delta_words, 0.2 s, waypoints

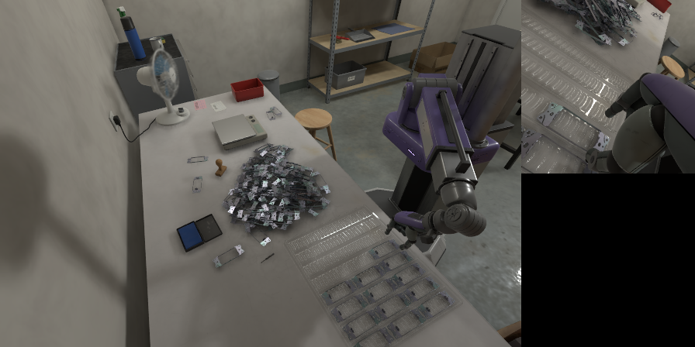R 371 772 485, -14 99 -7, -44 0 90, 25, tips 16 16 122, 15 78 123, 6 34 81, -8 30 73, -18 31 64. Base. Camera 819, -6 68 73, 100 9 0

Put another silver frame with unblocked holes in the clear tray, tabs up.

R right 33 up 19 near 4 tipnear 1 ccw 2 tipright 2 close 1t499502500i500500500m500501503r500501505l500501506 B500500500
